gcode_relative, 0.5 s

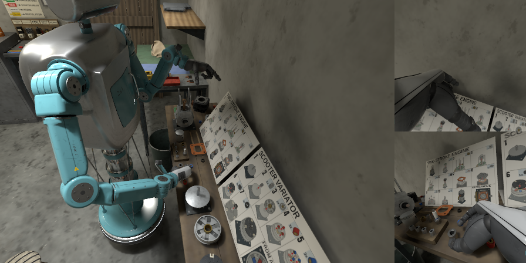R 370 -100 42, -22 77 -60, 96 27 -1, 21, tips 15 21 124, 15 72 125, 6 43 74. L 468 114 404, 48 -78 -40, -84 -55 5, 72, tips 15 12 123, 16 -105 124, 6 -44 74. Base. Camera 445 -732 836, -1 75 -66, 100 6 6

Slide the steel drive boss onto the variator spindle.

T1 G91 G1 X-3.0 Y11.2 Z-9.0 A0.0 B0.0 C0.0 S21.3
T2 G91 G1 X0.0 Y0.0 Z0.0 A0.0 B0.0 C0.0 S71.9
